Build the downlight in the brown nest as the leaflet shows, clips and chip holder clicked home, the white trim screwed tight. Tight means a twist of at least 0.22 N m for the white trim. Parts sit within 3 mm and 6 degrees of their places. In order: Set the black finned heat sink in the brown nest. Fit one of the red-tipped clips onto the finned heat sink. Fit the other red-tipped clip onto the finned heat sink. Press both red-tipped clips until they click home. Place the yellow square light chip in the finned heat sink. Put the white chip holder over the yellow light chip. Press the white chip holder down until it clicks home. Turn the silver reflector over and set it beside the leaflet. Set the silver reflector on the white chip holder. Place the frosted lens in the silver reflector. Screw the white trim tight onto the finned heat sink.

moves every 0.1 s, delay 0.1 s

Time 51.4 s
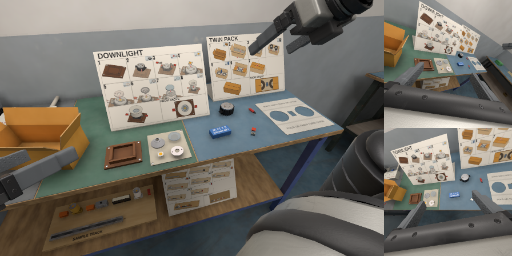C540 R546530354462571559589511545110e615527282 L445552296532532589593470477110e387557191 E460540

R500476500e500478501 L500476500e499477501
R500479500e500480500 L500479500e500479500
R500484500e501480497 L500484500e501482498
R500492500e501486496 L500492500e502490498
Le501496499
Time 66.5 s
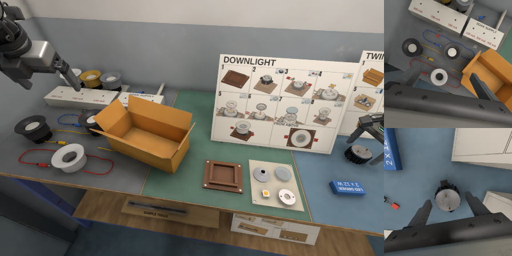C546 R643621336500600500480500598080e611550273 L410564349489593534599509507110e381535271 E506546

hold
hold
R500500500
R500500500500500500460
R500500500500500500460
R500500500500500500460
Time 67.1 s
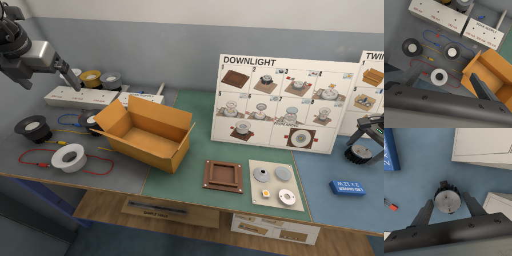C546 R643621336500600500480500598057e611550274 L410564349489593534599509507110e381535271 E506546

R500500500500500500490
R500500500500500500490
R500500500500500500490
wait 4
R497489499
R493478497502501500500
R486477493504502499500
R479482490506502499500
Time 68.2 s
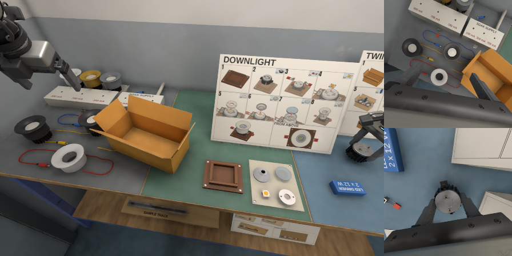C546 R641615336501600503481498598057e618548265 L410564349489593534599509507110e381535271 E506546

R475484489507502499500
R470481488508503499500
R464478485509503498500
R458477482511503498500
R455479481511504498500
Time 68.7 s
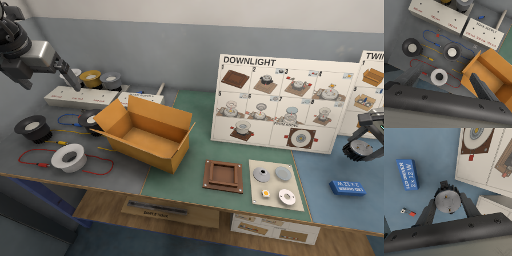C546 R627606329505599515485486598057e626545249 L410564349489593534599509507110e380535271 E506546

R452483480510504499500
R450488480507504500500
R449492481504504501500
R448496482503504501500
R447499484502505501500
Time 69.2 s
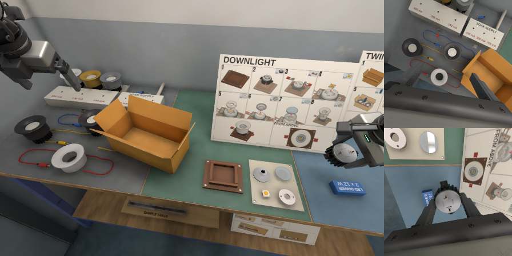C546 R602598319509595530492471595057e630541238 L410564349489593534599509507110e381535271 E506546

R446500488501505501500
R446501493499504502500
R445501497497504503500
R445502501495505503500e476519546
R445505504494505503500
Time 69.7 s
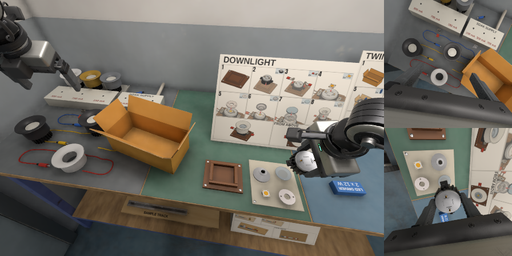C546 R570599313508596528502471596057e621551257 L410564349489593534599510507110e380535271 E506546

R446510506493504504500
R447515506490504504500
R449518506489504504500
R450520506489504504500
R457518506490503504500
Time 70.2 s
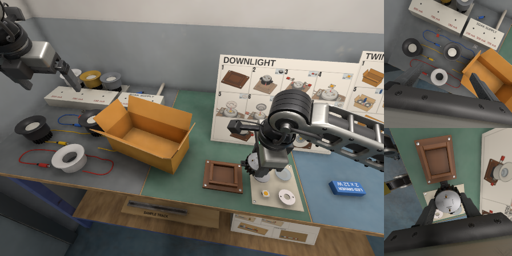C546 R541606316504599511511489599057e600561278 L410565349489593534599510507110e381536271 E506546

R468514504492502503500
R481508502495502502500
R492503501
hold
hold
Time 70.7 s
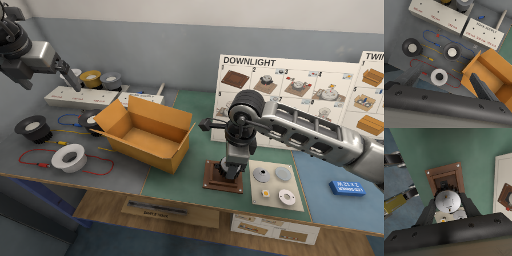C546 R529611318500600500515500599057e592564282 L410565349489593534599509507110e381536271 E506546

hold
R496503501
R493506501
R493507501
R495507501
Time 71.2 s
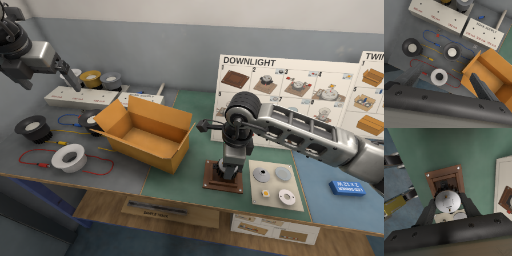C546 R527613318500600500515500599057e590565283 L410565349489593534599509507110e381536271 E506546

R498508501
R500509500
R500509500
R500507500
R501507500
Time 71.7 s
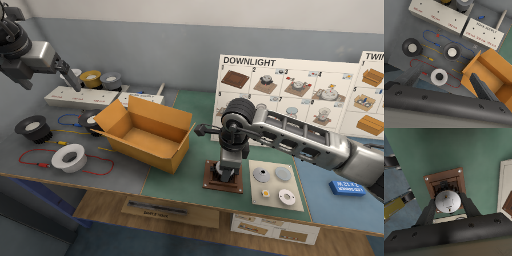C546 R526618318500600500515500599057e589567282 L410565349489593534599509507110e381536271 E506546

R501506500
hold
hold
hold
R501501500500500500521
hold
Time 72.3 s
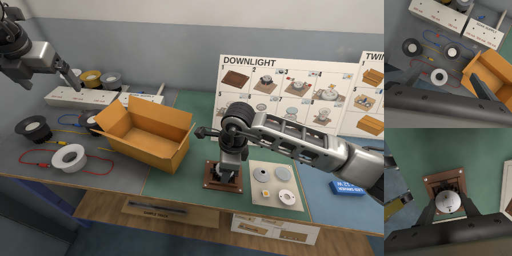C546 R526619318500600500515500599058e589567282 L410565349489593534599509507110e381536271 E506546

hold
hold
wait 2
R501489500
R504479499501499499500
R519479497504496498500
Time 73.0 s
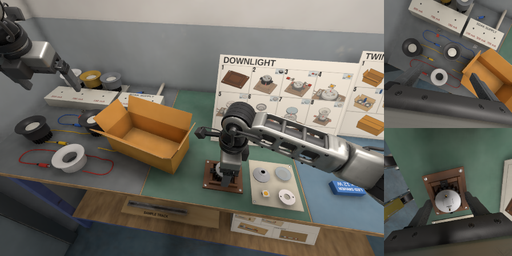C546 R527617318500600501515499599078e590566283 L410565349489593534599509507110e381536271 E506546

R534486495506492497500
R545491494508490496500
R549493492509489495500
R551495492510489494500
R551496492509489495500
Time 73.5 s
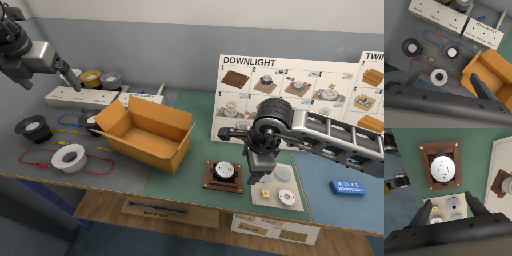C546 R545610316505599513500487599078e606560274 L410565349489593534599509507110e380536271 E506546

R551497491506490495500
R551497491503490496500
R550499490502489496500
R550500490502489496500
R550500490502489496500
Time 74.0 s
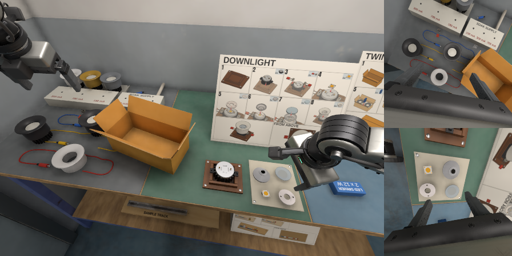C546 R572609311509596525479477595078e624550252 L410565349489593534599509507110e380536271 E506546

R550499491501490496500
R550500490498490497500
R550501489496489498500
R550501489495489499500
R550502488495489499500
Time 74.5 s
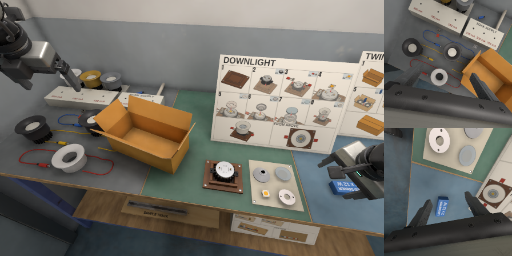C546 R602609305509596526457480588078e631536228 L410565349489593534599509507110e380536271 E506546

R549505488494489499500
R549508488493489500500
R548510488491489501500
R548512488490489502500
R545514488490489502500
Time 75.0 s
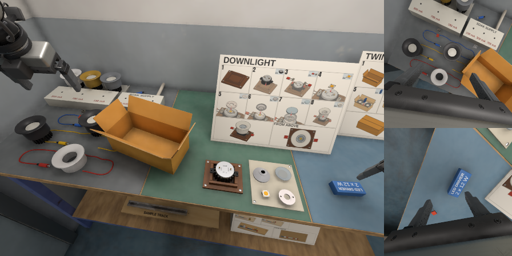C546 R626612299505599516442490581078e632532223 L410565349489593534599509507110e380536271 E506546

R542514488491490502500
R533511491493492501500
R524507494495494500500
R512504497497496500500
R504501499
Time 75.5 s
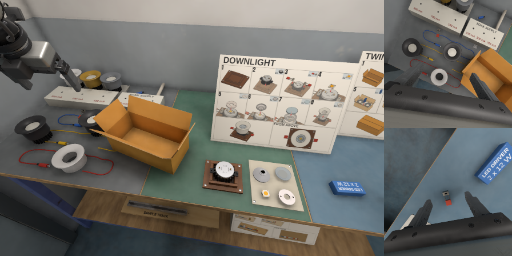C546 R646618294500600502430499571078e631536228 L410565349489593534599509507110e380536271 E506546

hold
hold
R500500500
R500500500500500500460
R499504500500501500460
R497508500500502500471
